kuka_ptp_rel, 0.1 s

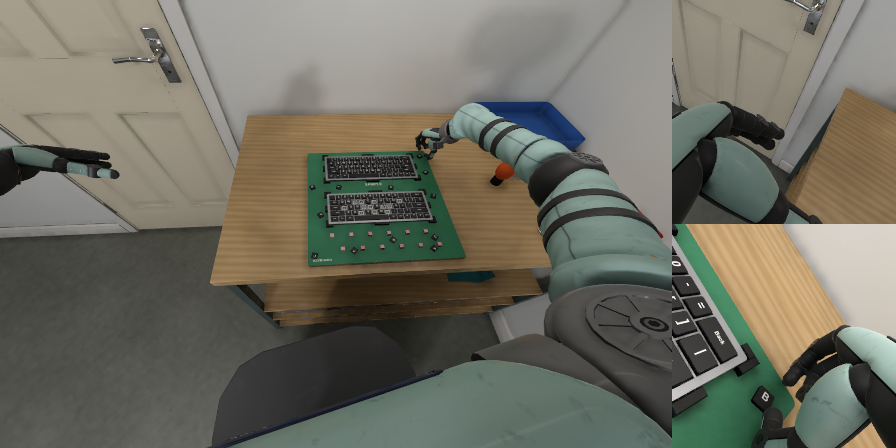R joints 60 59 -60 45 109 -45 -6, 642 -470 841, 0 0 -100, 99 12 0, 13, tips 14 22 91, 14 58 92, 5 36 63. L joints 34 94 -15 132 91 -59 135, 465 240 1102, 27 -78 -57, -79 -52 33, 81, tips 13 10 103, 18 -89 104, 3 -89 105. Torso joints 248. Camera 128 -20 1359, 51 -16 -84, -26 -97 3

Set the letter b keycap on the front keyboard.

R: PTP_REL {A1 -0.10, A2 -0.17, A3 -0.07, A4 -0.01, A5 -0.18, A6 0.23, A7 0.07}
R: GRIP(12.9)
L: PTP_REL {A1 0.06, A2 -0.07, A3 -0.06, A4 -0.07, A5 0.01, A6 -0.05, A7 -0.04}
